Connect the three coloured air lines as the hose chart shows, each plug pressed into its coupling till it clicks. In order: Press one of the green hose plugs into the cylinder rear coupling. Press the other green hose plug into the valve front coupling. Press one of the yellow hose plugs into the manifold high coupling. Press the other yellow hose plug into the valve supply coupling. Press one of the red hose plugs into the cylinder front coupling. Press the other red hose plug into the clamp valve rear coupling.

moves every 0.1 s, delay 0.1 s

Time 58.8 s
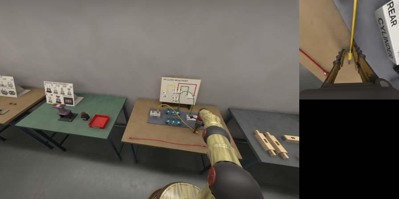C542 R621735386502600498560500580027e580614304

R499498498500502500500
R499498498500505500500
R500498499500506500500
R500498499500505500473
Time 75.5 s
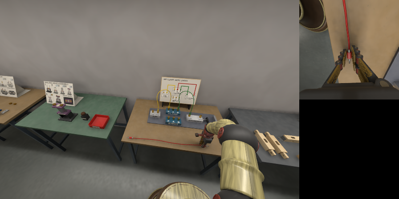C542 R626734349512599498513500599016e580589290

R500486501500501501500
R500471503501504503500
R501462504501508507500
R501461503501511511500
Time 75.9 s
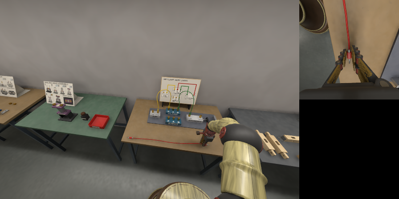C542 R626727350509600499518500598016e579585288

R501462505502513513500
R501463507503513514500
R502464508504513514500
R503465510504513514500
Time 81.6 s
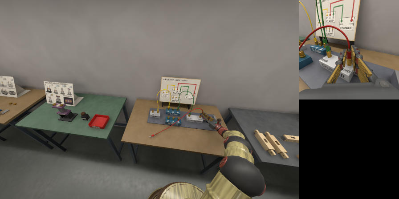C542 R648711420465510593594498535016e614635301

R498497500
hold
hold
R499497500500500500510
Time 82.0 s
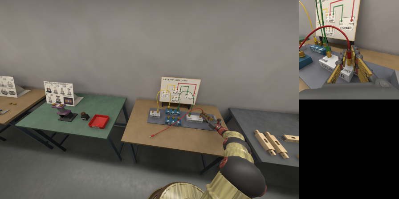C542 R647711420465510593594498535016e613635301

R499497500500500500508e498506500
Re498506500
hold
hold
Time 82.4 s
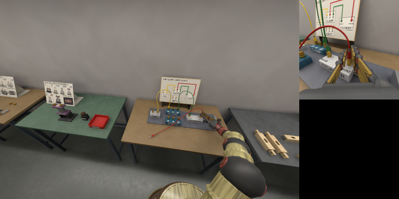C542 R647711420465511593594498535017e613636300

hold
hold
hold
R501496491
R506494480
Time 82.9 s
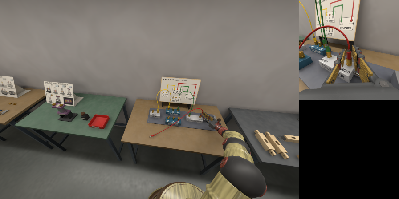C542 R647711420465511593594498535024e612636300

R508488468500498497516
R504480461500494491500
R494473464501489484500
R481469473502483478500
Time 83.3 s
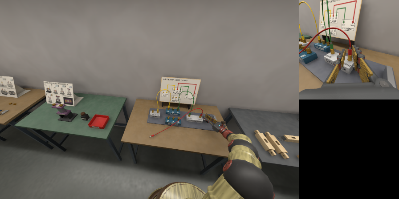C542 R650707408463513592592492538024e614628293

R472471481503480475500e493476494
R467474485504478474500e488479497
R463478486505477474500e486481499
R460482486506477475500
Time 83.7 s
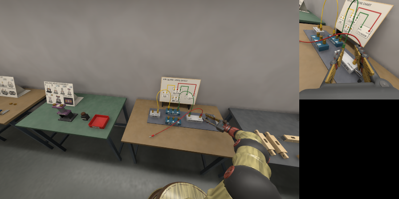C542 R640696399448526581571461558040e610616289

R459488486507477477500
R458492488507476477500
R458495490508475478500
R457498492509475479500
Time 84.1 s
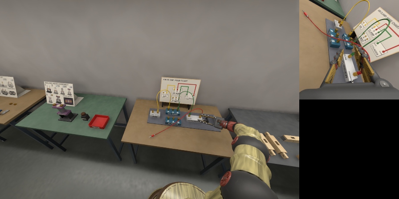C542 R621691393434542562524433571040e600606289

R457500492510475480500
R458501492510474480500
R459502492511474481500
R459502493511474483500
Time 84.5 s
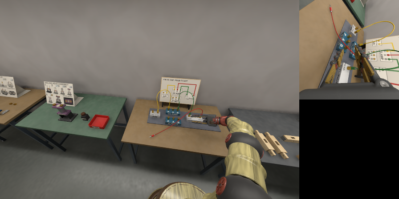C542 R605692391430554546483424563040e593603290

R459502493511473483500
R459502493512473484500
R460502493512473485500
R461502492511472486500
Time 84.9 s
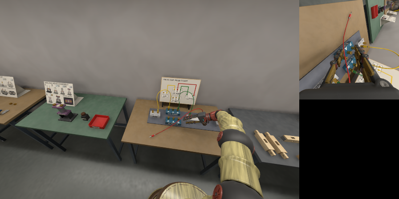C542 R588694388431566529443425534040e583599291

R461501493511472487500
R461502493512472487500
R461503493512472488500
R462502493511472489500
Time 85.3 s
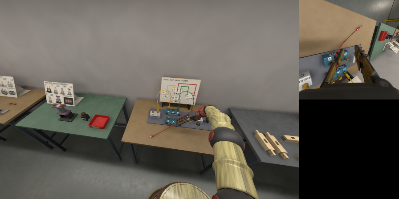C542 R571696386437577513422438493040e574596291

R463502493511472489500
R463502493511471490500
R463504493511470491500
R464506493511471491500
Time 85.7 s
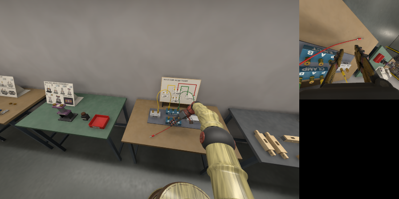C542 R553698383449586501428458445040e561594291

R465508493510471492500
R466509493510470492500
R467512493509470492500
R468514493509470493500
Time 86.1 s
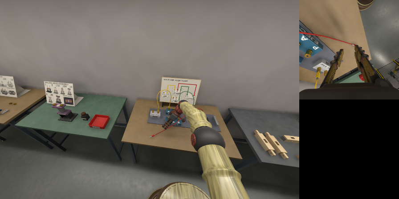C542 R538703381463593494457477413040e552594290

R470516493509470493500
R471517493509470493500
R472518493508470494500
R473519493508470494500
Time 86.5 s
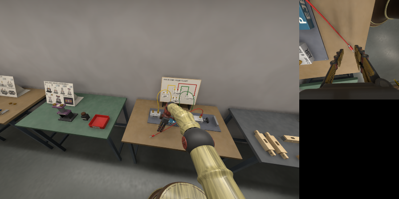C542 R526709379476597492494491401040e546595290

R478518495507474495500
R484513496505480496500
R490508497503487498500
R495504497502492499500
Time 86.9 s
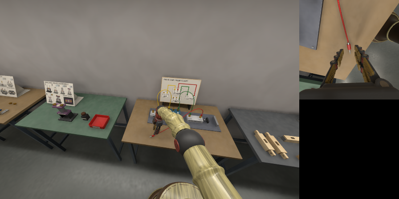C542 R515718377488599494535499406040e539599291

R497502497501496500500
R499500498501498500500
hold
hold
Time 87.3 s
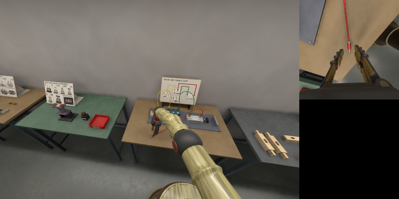C542 R514720377489599495540500408040e538599290

hold
R501499499
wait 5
R502498499
R503498499
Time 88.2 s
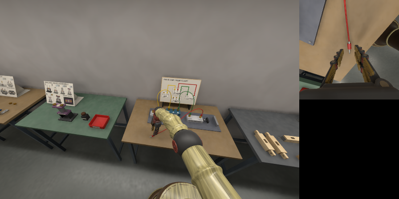C542 R514720377489599495540500408040e539599290

Re496480515
Re496480515
Re496480515
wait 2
R502506499500500500492
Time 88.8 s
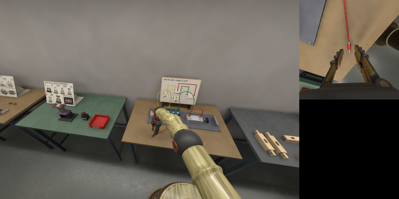C542 R514720377489599495540500408040e539599290

R503514499
R503518499
R503517500
R502515499501499500500
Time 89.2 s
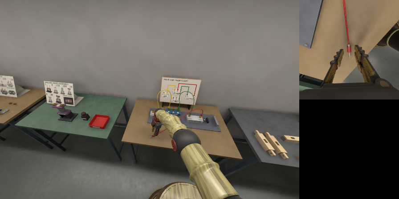C542 R515726377489599494540499408040e539601293

R502512498501499500489
R501509499
R501507499
R501506499
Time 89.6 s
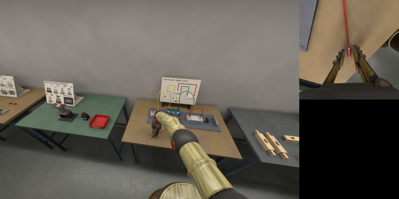C542 R515733377489599495541500409028e538605295

R501504499500500500472
R501503499
R501502499
hold
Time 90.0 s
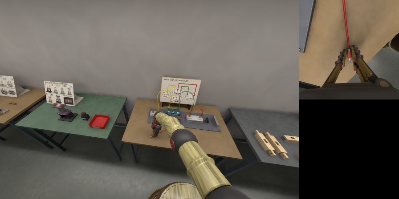C542 R515735377489599495541500409017e538606296

hold
hold
R502487500500500499500
R504473502501500496500
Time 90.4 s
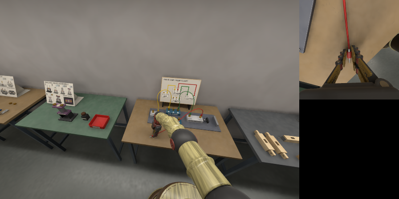C542 R516733377489599495541500409016e538605295

R505463503502500490500
R505462502501500485500
R505462505502499483500
R507464506503499482500
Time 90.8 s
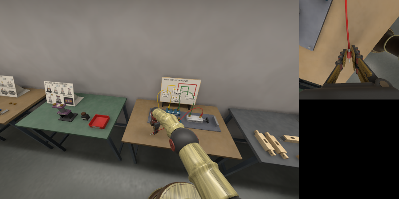C542 R517718380508600498541495409016e534597292

R509465507505499482500
R510465509506499482500
R512465512506498482500
R514467514506498482500
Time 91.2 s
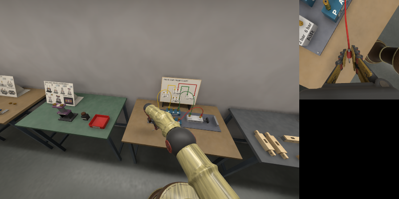C542 R522703384534594505541490409016e530593290

R516469517508498483500
R518472519509497484500
R520475520509496484500
R522478523510495484500
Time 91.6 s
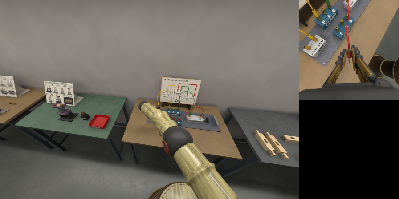C542 R528693391552584516542491410016e528592290

R523482525510495485500
R524486526511494486500
R525489528511493486500
R526492528511492487500
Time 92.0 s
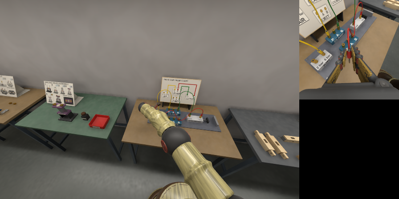C542 R539686404568565533548494413016e527596292

R526495528512491488500
R526496528512491488500
R526497528512490489500
R526498529512488490500
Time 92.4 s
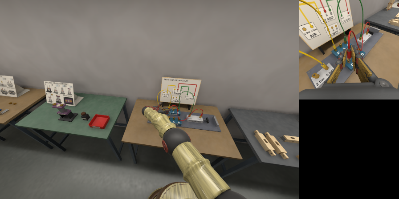C542 R551685416573546551558498419016e530601293

R526500528511487490500
R525500529511487491500
R524502529511486492500
R524506529510485493500
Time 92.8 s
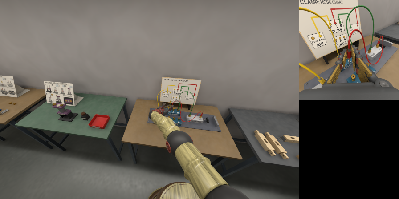C542 R560685428568529568571501429016e534607294

R524510528509484494500
R522514526508484495500
R520518524507484495500
R517520521505485496500
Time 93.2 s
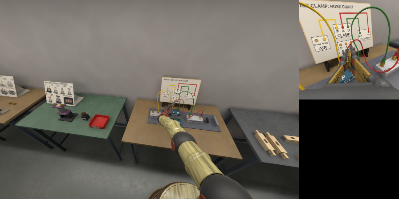C542 R570691442551512585586501449000e543619299

R510512511503490498500
hold
R500497497
hold
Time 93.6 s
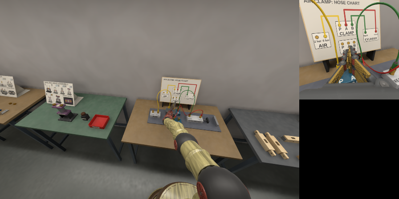C542 R572694444543509590590500457000e545623300

hold
hold
R501498499
hold
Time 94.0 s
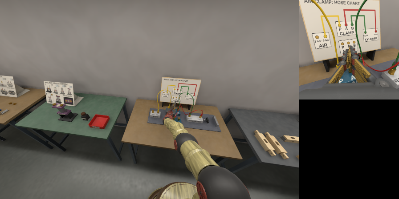C542 R573695445543509590590500457000e546623300

hold
hold
hold
hold
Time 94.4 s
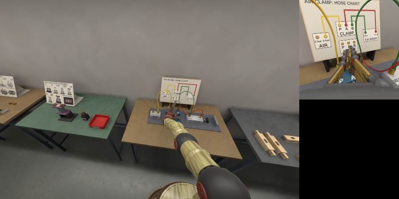C542 R572694445543509590590500457000e546623300

hold
hold
hold
hold
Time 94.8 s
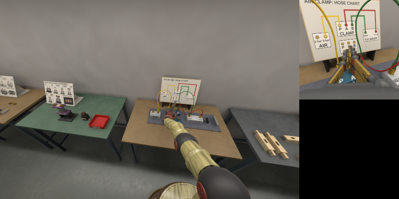C542 R572694445543509590590500457000e546623300

hold
hold
hold
R498498489499504500540
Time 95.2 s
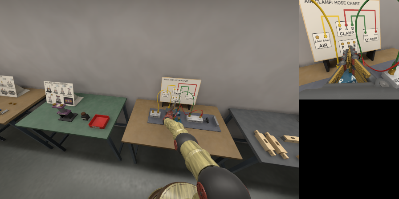C542 R572694445543509590590500457000e546623300

R495499479498510499500
R495501478495518499500
R499504482490525500500
R502508487484526504500
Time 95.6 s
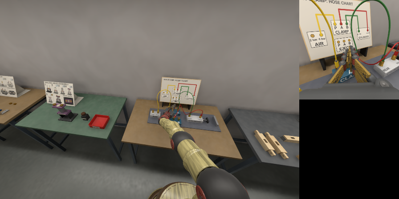C542 R571695437563515576577495437004e538619304

R503511489480524508500
R504509489478520512500
R503509489477515515500
R503508491477510518500
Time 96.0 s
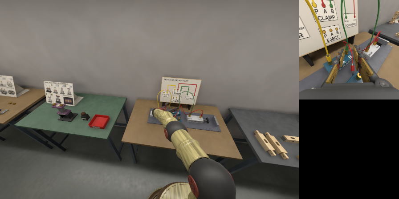C542 R572701432576546545558483420039e535611313

R502509492477506521500
R502508494480501523500
R502508495483496523500
R501504495488495519500
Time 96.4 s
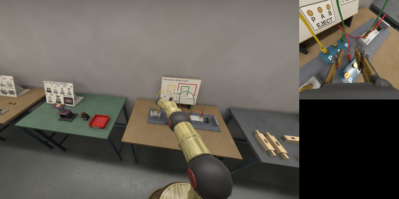C542 R572705430557578525562479424040e541601319

R501502496492496514500
R500501497494498509500
R501500498497499505500
R501499499499499503500
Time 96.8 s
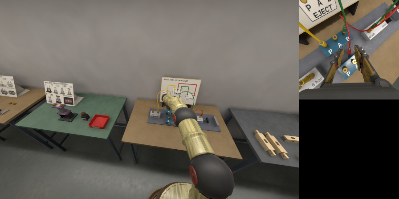C542 R572707430545587520567482428040e544598321

R501498499
R501498498499500501500
hold
hold
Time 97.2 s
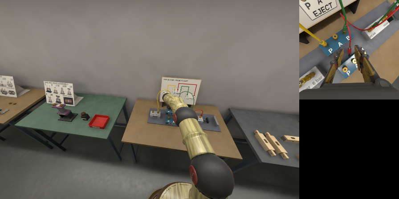C542 R572707429543588519568483429040e545598321

R502504499500503498485
R502509499500507496500
R501513500500508496500
R501513501500508495500
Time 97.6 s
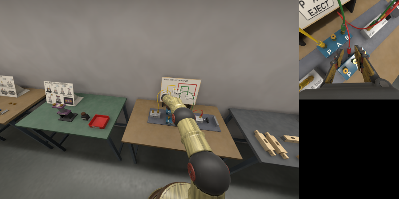C542 R572711430548587515562479424036e543603324

R501514499499509495500
R502514498499508495500
R504513500500506497500
R506513500501504498500
